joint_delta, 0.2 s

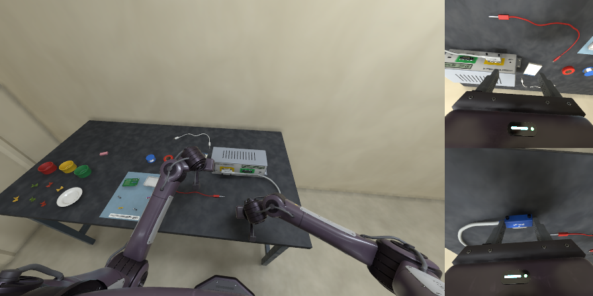R joints 35 33 -72 96 -45 -56 107, 445 -70 34, 36 6 -93, -14 99 1, 59. L joints 12 7 -12 104 -34 -84 47, 563 139 191, 48 -1 -88, 0 100 0, 85. Torso joints 850. Base. Camera 137 8 764, 70 7 -71, 10 -99 0

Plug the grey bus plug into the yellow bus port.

R501514494495520515484490 B500500500
